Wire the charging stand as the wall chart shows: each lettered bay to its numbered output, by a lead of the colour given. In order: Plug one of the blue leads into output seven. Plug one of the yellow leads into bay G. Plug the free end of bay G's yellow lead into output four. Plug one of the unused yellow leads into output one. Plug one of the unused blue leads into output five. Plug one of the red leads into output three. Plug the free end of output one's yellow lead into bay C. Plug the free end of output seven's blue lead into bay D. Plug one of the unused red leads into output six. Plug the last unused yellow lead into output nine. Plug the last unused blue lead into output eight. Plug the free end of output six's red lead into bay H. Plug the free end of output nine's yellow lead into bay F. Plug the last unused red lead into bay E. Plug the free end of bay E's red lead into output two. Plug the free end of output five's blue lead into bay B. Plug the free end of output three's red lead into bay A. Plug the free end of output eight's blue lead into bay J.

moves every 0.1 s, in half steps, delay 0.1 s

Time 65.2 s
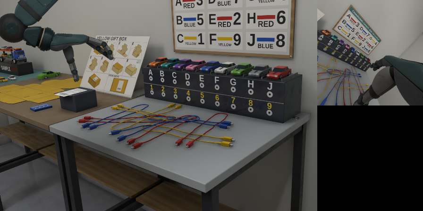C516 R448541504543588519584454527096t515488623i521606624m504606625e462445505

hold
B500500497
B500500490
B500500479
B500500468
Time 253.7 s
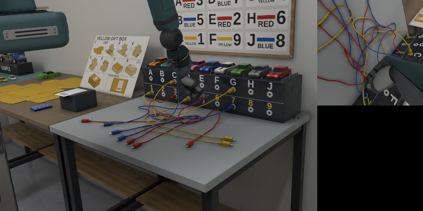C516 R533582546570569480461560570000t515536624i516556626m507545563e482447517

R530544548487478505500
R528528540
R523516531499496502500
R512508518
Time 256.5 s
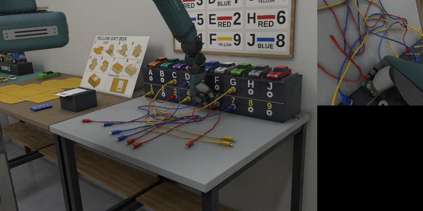C516 R544593561568571485442566548000t517536624i518556626m507545562e483468521

R515494513497500505500
R516494511
R515494510501498498500
R516496509501498498500
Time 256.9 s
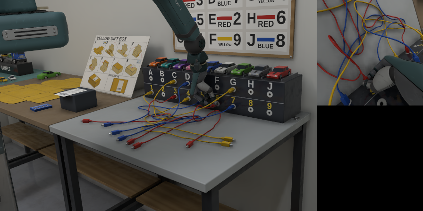C516 R544593562566573483439565546000t519537624i516557626m507545563e483471521

hold
R513496506501500498500t500531484m500500499
R509496504
hold
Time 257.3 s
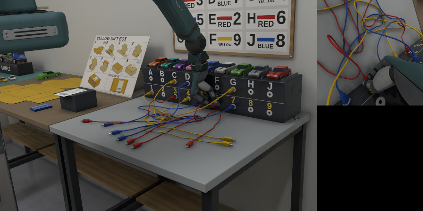C516 R545592563566574483439565545000t519537623i516557626m507545563e483471521

R508498503t500529486i507467482
R500500500500500500500t499527488i506468484
R497502498t499526488i506469484
R497502498i506470485
Rt499524489i505472486
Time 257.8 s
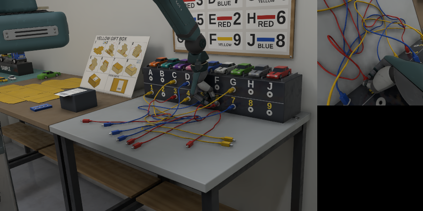C516 R545592563566574483439565545000t517537624i516557626m507545562e483471522

Rt499517493i504479491
Rt498513495i503483493
Rt498511497i502486495
hold
Rt499511497i502488496
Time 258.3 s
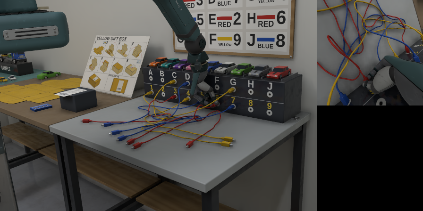C516 R545593563566574483439565545000t517535624i516556626m507545562e483471522

R500500500t500505498i501494498
R502500504t500500499i500501500
Rt500497500i500502500
Rt500496500i500504500
R491486499500498500500t499493500i499509499m500500502
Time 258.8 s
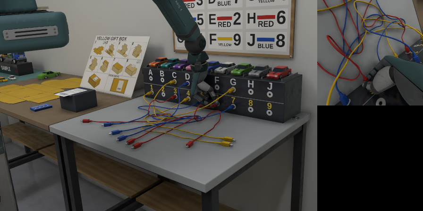C516 R545593563565574483439565545003t517533624i516558626m507545562e483471522

R476468496t499494500i499508499m500499507
R471450479504508498500t499498500i500505499m500499505
R473444454511522495500i500501500m499499507
R480444435516536494500t499501500m499500505
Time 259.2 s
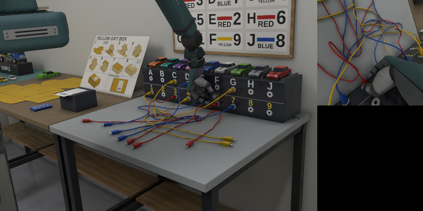C516 R542589562566574483439565545013t516527624i515566625m507544566e482462522

R486448426520546492500m500500505
R491454425522550493500m500500502
R498462423525552493500m500500502
R504472422525552493500
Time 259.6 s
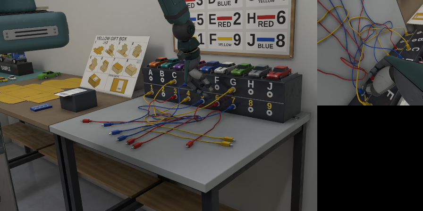C516 R537576547563573474461560570012t515528624i515566625m506544573e482444515

R509480418523552494500
R511486418523550494500
R516492418525550493500
R519496418526550491500
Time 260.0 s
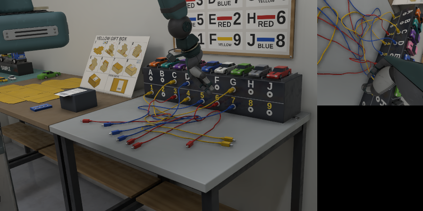C516 R538572531555576465493546588012t515528624i515566625m506544574e484436506

R520498419527550492500
R519502418527550492500
R519506418527548492500
R516512418527548492500
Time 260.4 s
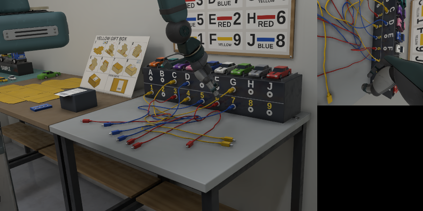C516 R541571515546580461528528592012t515528624i515566625m506544574e488435497

R513520419529546491500
R511530422527544490500
R508540425524538490500
R505534447515526493500
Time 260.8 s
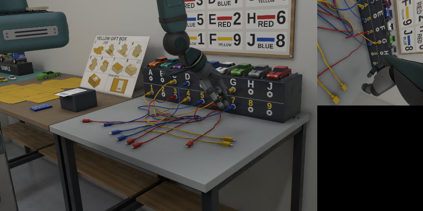C516 R543575501539585463555510583012t515528624i515566625m506544574e494440488

hold
R500502493501502498500
hold
R501502498t500501500i500499500
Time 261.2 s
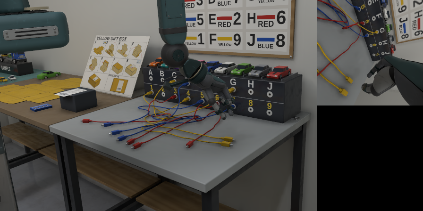C516 R544580492537586466568500574012t515528624i515566625m506544574e497445484

R501522498t500503499i500497499
R500548500502502501500t500501500i500499500
R500560500503504502500t500503499i500496499
R500558500t501507498i501492498m500500497
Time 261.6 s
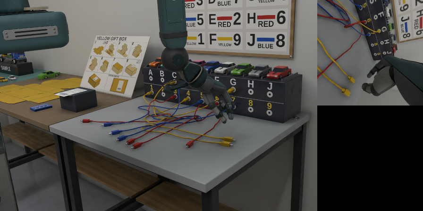C516 R544584492536587466568500573009t515530624i516564625m506544574e499449484

R500550500502502501500t501512497i502488497
R499542502t499497501i499503501m500500499
R499530502t499493502m500500502
R499524502
